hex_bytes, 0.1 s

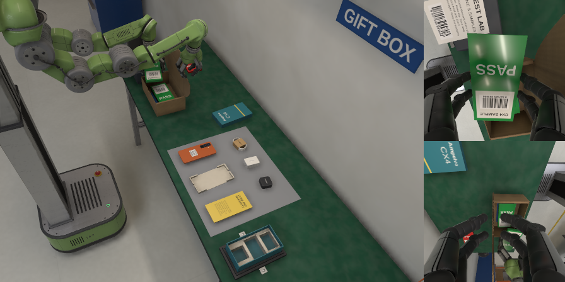R -63 873 1244, -15 96 25, -88 -2 -48, 21, tips 18 -19 146, 18 19 146, -18 19 146, -18 -19 147. L -259 1002 1435, 1 100 3, 98 -1 22, 81, tips 18 51 147, 18 -47 147, -18 -47 147, -18 50 147. Base. Camera 1133, 4 73 68, 100 -5 0

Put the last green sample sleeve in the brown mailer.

8077F07F67FB7FC80AD3F8008008008008008008008008008008008006E985B81A7F77F974B78F800800800800800800800800800800800800800800800
